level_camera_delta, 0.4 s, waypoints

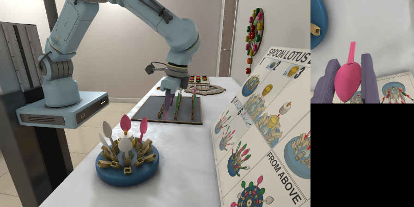R 40 181 522, -20 98 6, 32 1 95, 31. Camera 315, -1 33 94, 100 4 0

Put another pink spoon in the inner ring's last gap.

R451510398501504504499
